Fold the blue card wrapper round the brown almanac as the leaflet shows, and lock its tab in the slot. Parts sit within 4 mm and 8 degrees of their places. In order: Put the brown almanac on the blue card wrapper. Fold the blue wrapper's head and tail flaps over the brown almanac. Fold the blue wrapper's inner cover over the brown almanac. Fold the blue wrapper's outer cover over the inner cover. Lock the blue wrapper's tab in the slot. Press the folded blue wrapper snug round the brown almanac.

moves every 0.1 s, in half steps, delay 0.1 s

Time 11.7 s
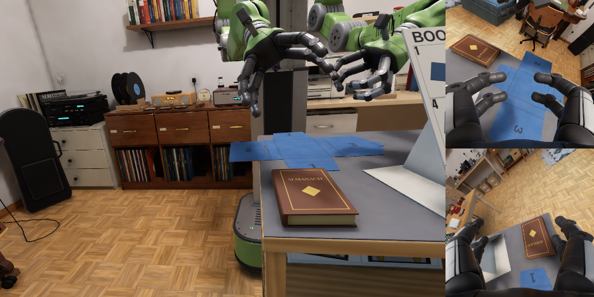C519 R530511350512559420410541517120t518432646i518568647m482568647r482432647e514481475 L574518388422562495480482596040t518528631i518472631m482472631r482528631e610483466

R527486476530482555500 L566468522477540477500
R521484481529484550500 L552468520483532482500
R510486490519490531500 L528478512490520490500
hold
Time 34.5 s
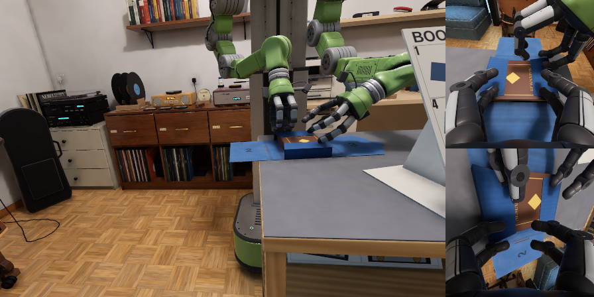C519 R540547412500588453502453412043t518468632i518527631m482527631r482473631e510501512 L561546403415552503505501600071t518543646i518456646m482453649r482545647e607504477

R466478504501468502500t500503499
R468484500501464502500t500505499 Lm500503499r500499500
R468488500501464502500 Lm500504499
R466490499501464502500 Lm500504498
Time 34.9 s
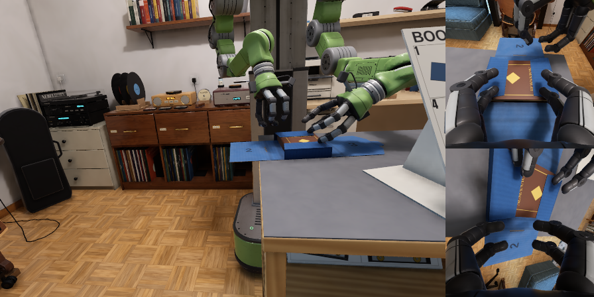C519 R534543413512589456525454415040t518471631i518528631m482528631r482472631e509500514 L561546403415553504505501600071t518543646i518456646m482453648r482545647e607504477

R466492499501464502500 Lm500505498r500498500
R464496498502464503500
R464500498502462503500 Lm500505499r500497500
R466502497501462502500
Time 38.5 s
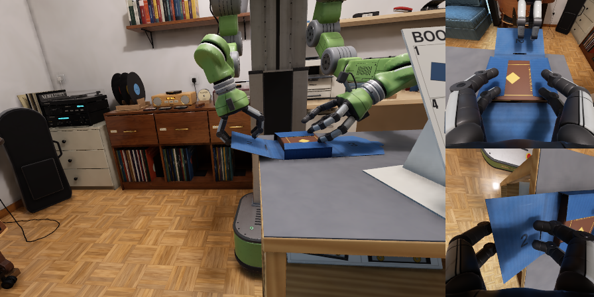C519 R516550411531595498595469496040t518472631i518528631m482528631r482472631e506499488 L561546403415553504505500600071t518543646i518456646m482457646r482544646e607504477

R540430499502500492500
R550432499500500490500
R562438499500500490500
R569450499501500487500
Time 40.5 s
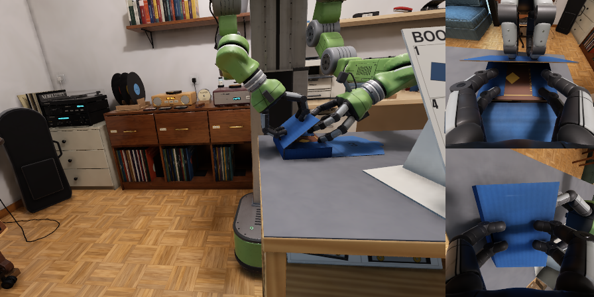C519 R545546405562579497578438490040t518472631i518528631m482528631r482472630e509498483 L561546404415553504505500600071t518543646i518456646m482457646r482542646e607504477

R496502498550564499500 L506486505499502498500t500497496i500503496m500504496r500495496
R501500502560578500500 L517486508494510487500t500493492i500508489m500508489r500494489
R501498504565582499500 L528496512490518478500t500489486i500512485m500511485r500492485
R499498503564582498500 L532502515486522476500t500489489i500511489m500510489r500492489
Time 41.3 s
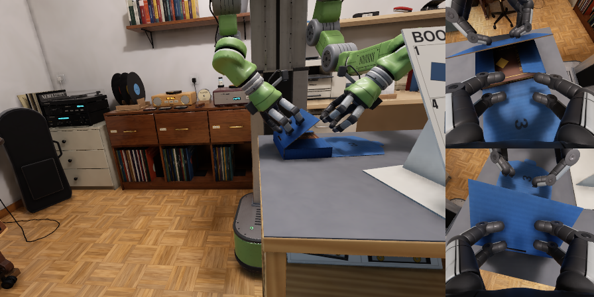C519 R545546404562578497503494400045t518469631i518531630m482531631r482470630e508491483 L573545407434574514532511594041t518528632i518471630m482472630r482528630e607501476

R504504502514516471500 L534498508485528479500t500505502i500501500m500500501r500499500
R504508502501502466500i500500501 L533498506486530480500t500499496i500499501m500497501r500503501
R502510503498500462500i500499500 L534498503488532482500t500500495i500494503m500491503r500509503
R501510504498498462500i500499500 L533500502487532485500t500498497
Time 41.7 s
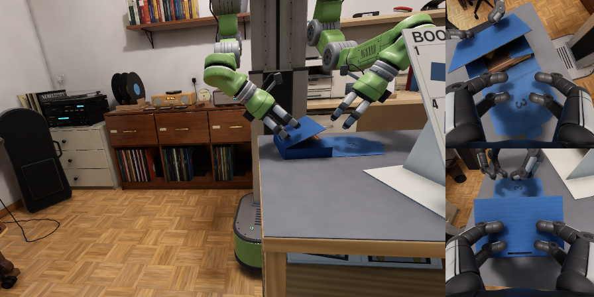C519 R546546404579561496495501400047t518469631i518532631m482531630r482470630e506493481 L581546408450584518554514583039t518528631i518473630m482474630r482526630e607499474

R499510503497498463500 L530502499487532487500r500502501
R499512503499500470500 L528502495485534489500e499486488
R499516503499500477500m500500501 L527504494486534490500e499482488
R499514503 L525506490486532490500e499490488
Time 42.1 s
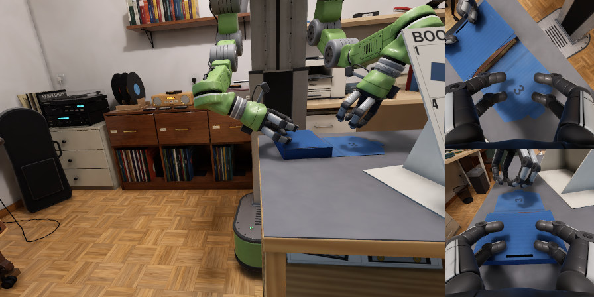C519 R546547404591542496495500400046t518469631i518531631m482529629r482469630e503494478 L588546407462590520574517565040t518528630i518472630m482472630r482528631e607497472

Rm500502502 L523510487484532491500e499504488
L519510482483532492500
L519512478483532492500
Rm500503502r500501501 L516514474484532494500
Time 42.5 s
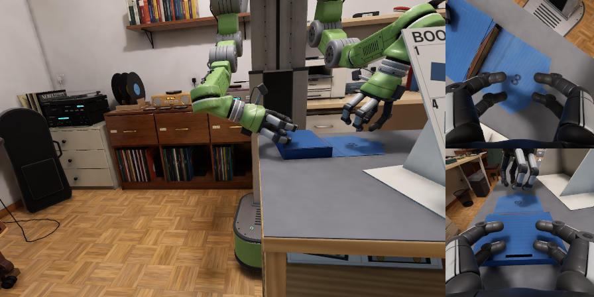C519 R546547404591541495495500400046t518469631i518531631m482529629r482468630e503495477 L593549403471594516588520542040t518528630i518472630m482472630r482528631e607499469

Rm500504503 L514516474482532495500
L514518471481532494500
L515518468480532492500
Rm500505503r500501501 L515518465480532492500
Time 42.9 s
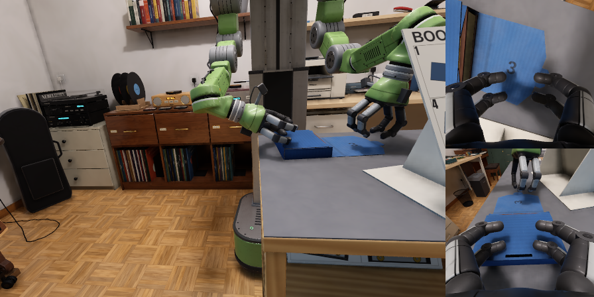C519 R546547404591541495495500400046t518469631i518531631m482529630r482468630e503495478 L596553397478597510597520516040t518528630i518472630m482472630r482528631e607504466

L515520465480530492500
Rm500506503 L510522472484522494500
L506520481488514496500
Rm500507503r500502501 L502516492493508497500
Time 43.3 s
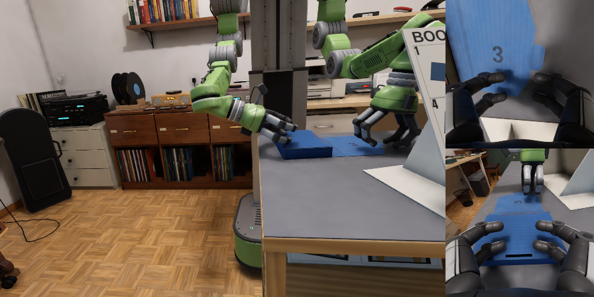C519 R546547404591541495495500400046t518469631i518531631m482529630r482469630e503495478 L598558390483599502599517497040t518528630i518472630m482472630r482528631e607508465

L501512497497502499500
L499508498
Rm500507503
Rm500507503r500501501
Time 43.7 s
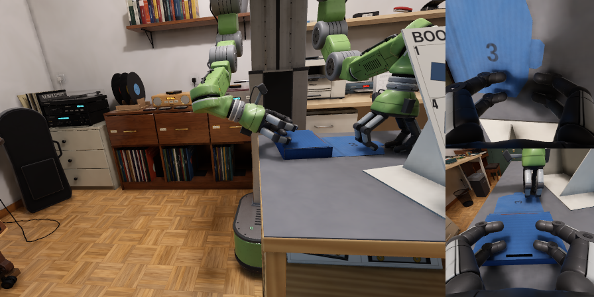C519 R546547404591541495495500400046t518469631i518531631m482530630r482469631e503495478 L598559389484599500599516495040t518528630i518472630m482472630r482527630e607508465

Rm500507503
Rm500508503 L498504501
L488502501t500500501r500501501
L481502501
L483502500
Rm500509504r500500501 L488502501
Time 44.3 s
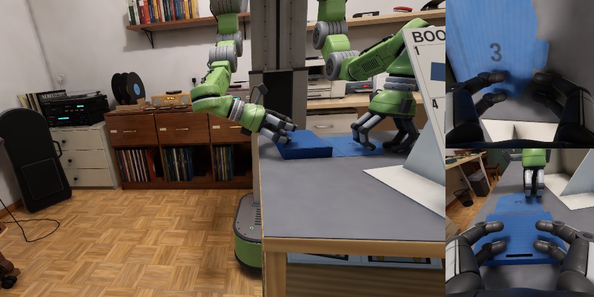C519 R546547404591541495495500400046t518469631i518531631m482530630r482469631e503495478 L596559389484599501599516496041t518529631i518472630m482472630r482528631e606508465

L493502500
hold
L494500499
Rm500509504 L496494501r500500499
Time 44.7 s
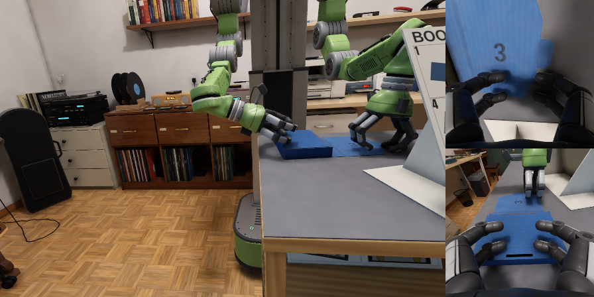C519 R546547404591541495495500400046t518469631i518531631m482530630r482470631e503495478 L595559390484599501599516495043t518531631i518472630m482472630r482528631e606508465

L496488501t500496499
Rm500510504 L496484501t500495498
L493474500t500494498
L490466500
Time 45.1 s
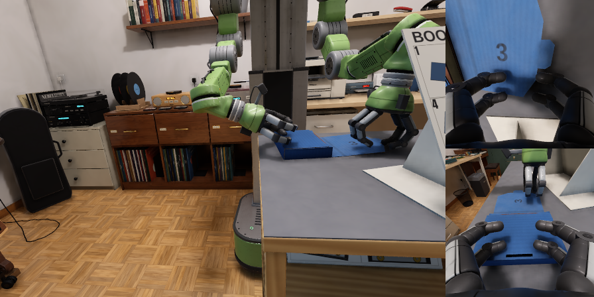C519 R546547404591541495495500400046t518469631i518531631m482530630r482469631e503495478 L595555390484599501599516495043t518531632i518472630m482472630r482528630e606507465

Rm500511504r500499501 L483460500t500493498
L478456500
L471454500t500492497
L466454499
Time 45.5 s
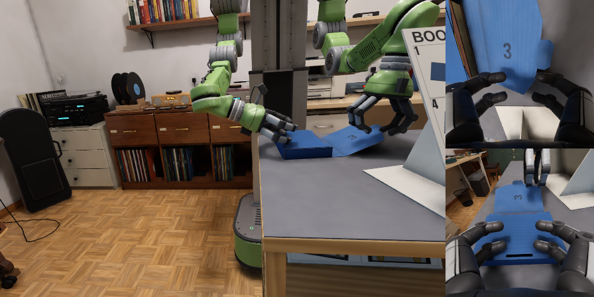C519 R546547404591541495495500400046t518469631i518531631m482530630r482469631e503495478 L592545390484599500599516495042t518530631i518472630m482472630r482528630e605503463

Rm500511504 L461458500t500492498
L468470500
Rm500511504 L512502499500498507500
L555534499501500512500t500498501
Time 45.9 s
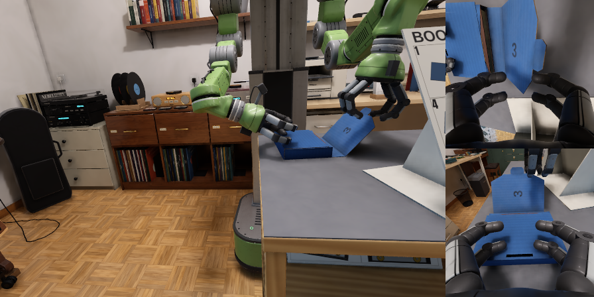C519 R546547404591541495495500400046t518469631i518531631m482530631r482470631e503495478 L589539390483598500598517496035t518523628i518472630m482472630r482528630e604500463

Rm500512503r500498500 L562558499501500512500t500500501
L545570498501500509500t500504501
L518570498500500507500t500505501
L497556499499498506500
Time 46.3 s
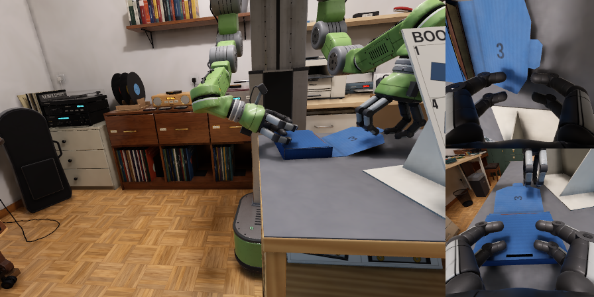C519 R546547404591541495495500400046t518469631i518531631m482531630r482469630e503495478 L598553389475597502597525496038t518526630i518472630m482472630r482528630e608505464

Rm500512504e499502496 L491532501e500522507
L496510501498500501500
hold
hold
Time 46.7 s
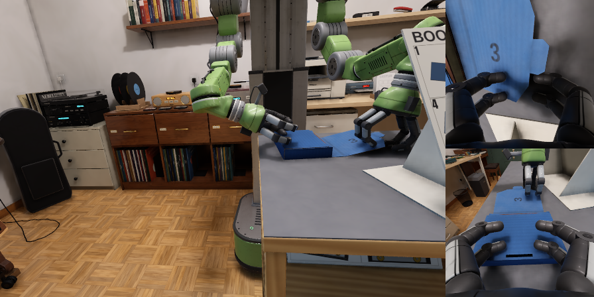C519 R546547404591541495495500400046t518469631i518531631m482531630r482469630e503495478 L597557389473596501596527496039t518527630i518472630m482472630r482528630e608508464

Rr500498501
hold
L499502498
hold
L499502498
Rr500498502
Rm500513504
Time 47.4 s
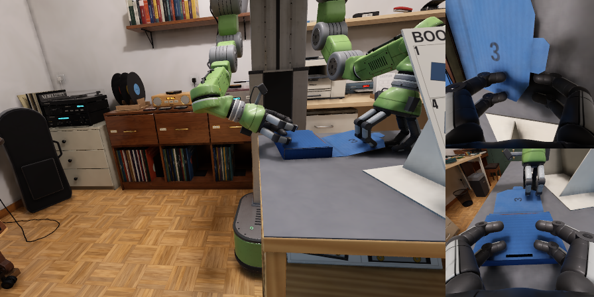C519 R546547404591541495495500400046t518469631i518531631m482531630r482469630e503495478 L597558389473596501596527496039t518527630i518472630m482472630r482528630e608508464

hold
L500500514
L503502539503500498500
L504502555508500497500
Rm500512504 L501500562511500498500
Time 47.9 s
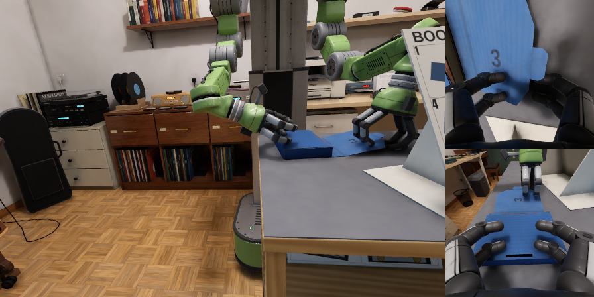C519 R546547404591541495495500400046t518469631i518531631m482531631r482469631e503495478 L597558395474597502597526496039t518527630i518472630m482472630r482528630e608509470

L501500555518502490500
L501502540522502480500
Rr500497501 L501504523522504473500
L500506510517506469500
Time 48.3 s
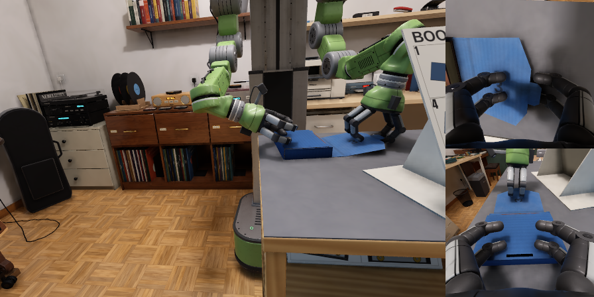C519 R546547404591541495495500400046t518469631i518531631m482532631r482470631e503495478 L598558406485598514599516498039t518527630i518472630m482472630r482529630e606506472

L499506503510506472500r500499500
L498504501504504481500m500500501e491490494
Rm500511503e499506498 L498500501501502487500r500498500
Rr500497501 L494496502499502488500e493490500
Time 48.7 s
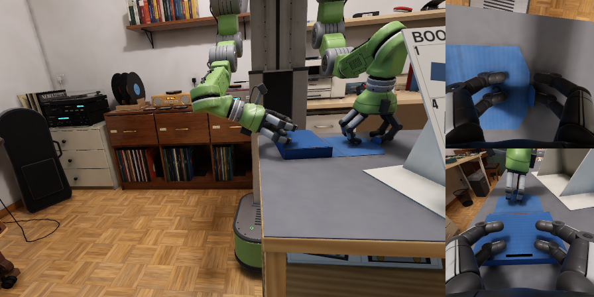C519 R546547404591541495495500400046t518469631i518531631m482532631r482469631e503495478 L598558407503598520600498495040t518528630i518472630m482472630r482529631e604504470

L488494501
Rm500510503 L486492500501500502500m500499501
L486496500502498511500
L486496497501496519500r500498499
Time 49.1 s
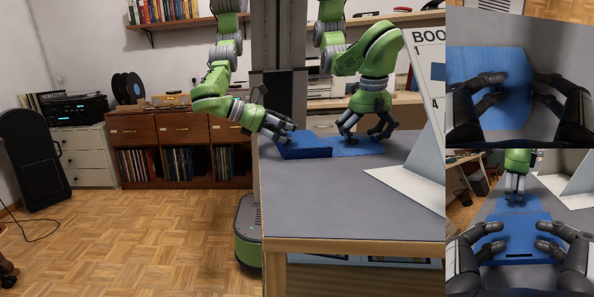C519 R546547404591541495495499400046t518469631i518531631m482532631r482469631e503495477 L596557407505598521600496495040t518528630i518472630m482472631r482529631e603502470

L486498497500496522500
L487500499501496523500r500495498
L490502500499496520500
Rm500509503 L492506498500496514500r500498500
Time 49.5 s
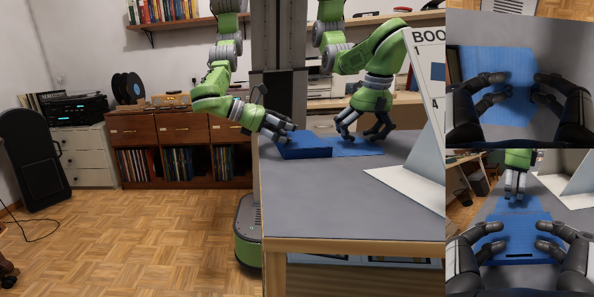C519 R546547404591541495495499400046t518469631i518531631m482532631r482469631e503495477 L593557407489597521599512498040t518528630i518472630m482472631r482527630e605502470

L494506499501498509500
hold
L503496501499500506500r500501501
L509480499501498512500
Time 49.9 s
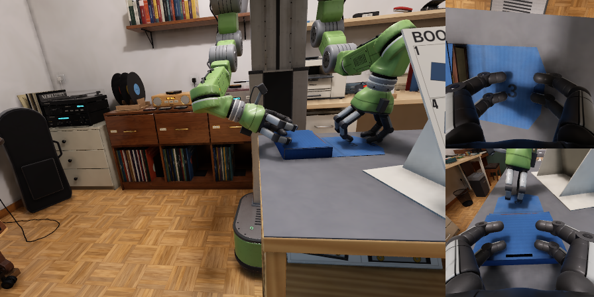C519 R546547404591541495495499400046t518469631i518531631m482532631r482469631e503495477 L592557407483596521598517500040t518528630i518472630m482472631r482526629e605502470

L521476498497496514500r500502501
Rm500508503 L529486500492498513500
Rr500498501 L529502490487500509500e509504513
Re500512500 L525516469482500505500e503502505
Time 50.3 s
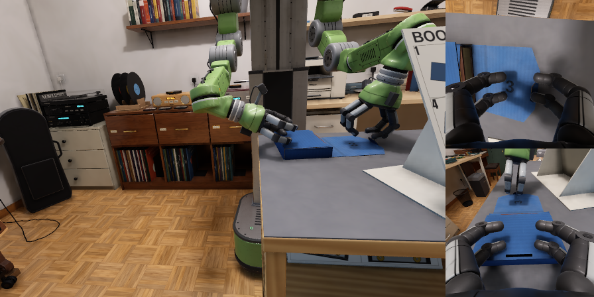C519 R546547404591541495495499400046t518469631i518531631m482532631r482469631e503495477 L596553406473595517596527500039t518527630i518472630m482472631r482527631e608501472

L513520452479500505500
L502516443479500502500
L495510450483498500500
Re501502497 Le500518493
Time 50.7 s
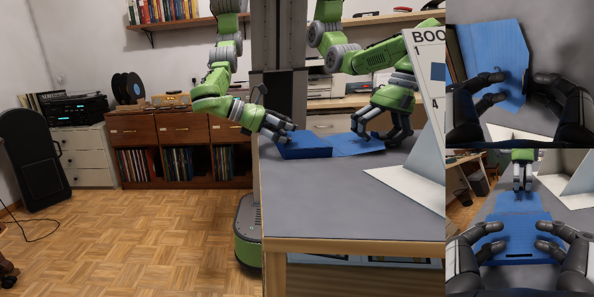C519 R546547404591541495495499400046t518469631i518531631m482532631r482469631e503496478 L598557396470595503595530496039t518527630i518472630m482472631r482527631e608503469

Rm500508503 L497500495497500499500
hold
hold
Rm500507503 L492502491501500497500
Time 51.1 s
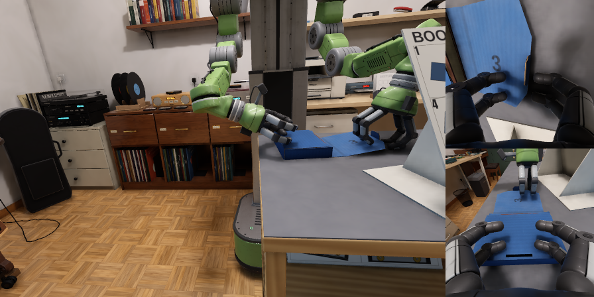C519 R546547404591541495495499400046t518469631i518531631m482532631r482469630e503496478 L598557394471596501596529496039t518527630i518472630m482472631r482527631e608505469

L484500487
L483488490
L486478497499500503500
L481468501
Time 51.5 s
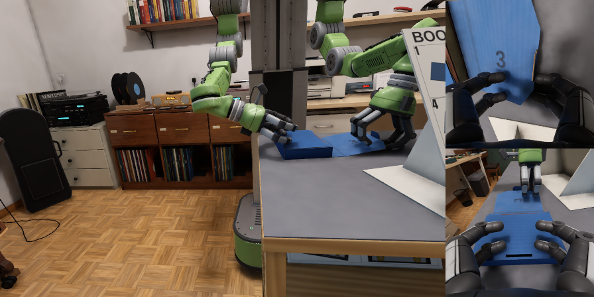C519 R546547404591541495495499400046t518469631i518531631m482531631r482469630e503496478 L594555392471596501596529496039t518527630i518472630m482472631r482527631e607504467

Rr500499501 L474464501501500504500
Rm500507502 L467462501
L460460501
L454454500501500504500
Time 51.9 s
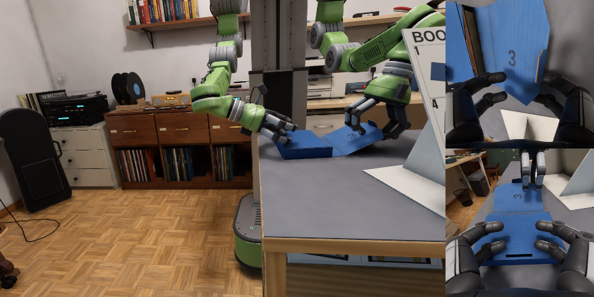C519 R546547404591541495495499400046t518469631i518531631m482532631r482469630e503496478 L588548392470595501595531496040t518528630i518472630m482472631r482527631e606500467

L452448501501500509500
L443448502500500510500
Rm500506502 L435450501500500510500
Rm500506503 L431456501501500512500
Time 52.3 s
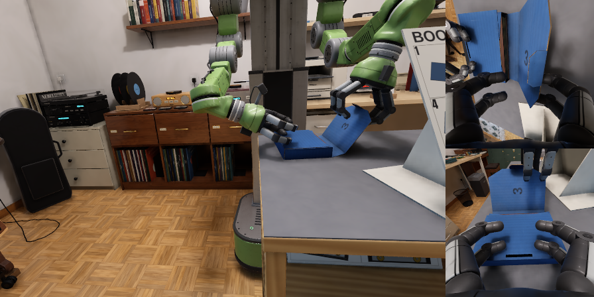C519 R546547404591541495495500400046t518469631i518531631m482532631r482469630e503495478 L577537393465594501593535496040t518528630i518472630m482472631r482528631e604496466

L428464501502500511500
L426476502501500512500
Rm500505503r500499502 L428486501500500514500
L432496500500500517500
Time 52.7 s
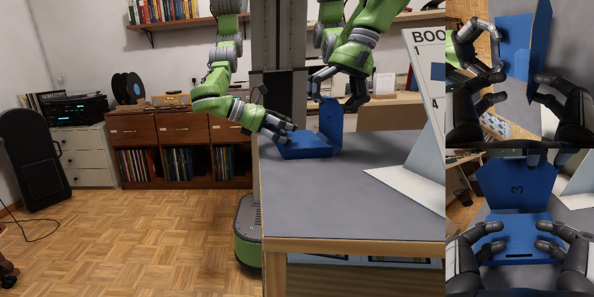C519 R546547404591541495495500400046t518469631i518531631m482532631r482469630e503495478 L561530393457590501590543496040t518528630i518472630m482472631r482528631e601494465

L438504501501500519500t500500501
Rm500505502 L448512502501500519500
Rr500499501 L460514501501500519500
L474512501500500517500
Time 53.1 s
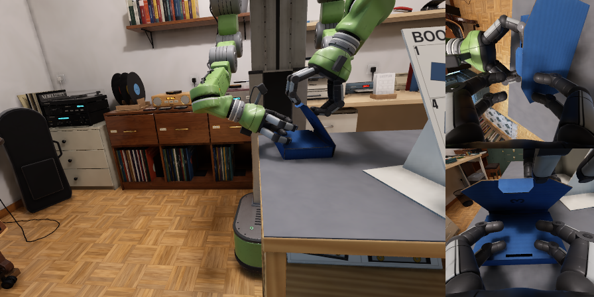C519 R546547404591541495495500400046t518469631i518531631m482532631r482469631e503495478 L547531394446584503584554497040t518528631i518472630m482472631r482528631e599496465

R502512506 L488508501499500516500
R499504506 L496506501500500514500
R493494507 L496504501501500512500
R470488509500500510500m500503501 L496504501
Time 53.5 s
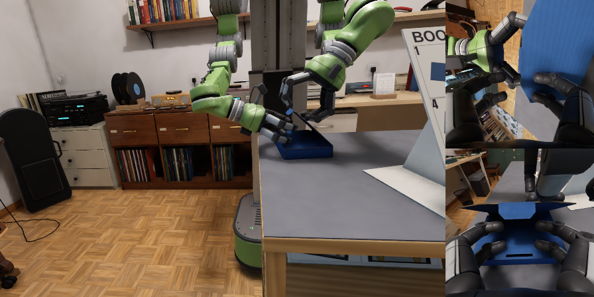C519 R546547404591541496495500400046t518469631i518531631m482533632r482469632e503495478 L544533394437578503577563497040t518528631i518472630m482472631r482528631e600499466

R447486512500500522500t500503500i500497500m500498499r500501499 L494504502
R445498518500498529500m500494498r500504499 L491506504
R452512526500498529500i500497500m500493498 L489510505
R463524528501498530500t500505499i500494499m500493498r500505498 L488514503
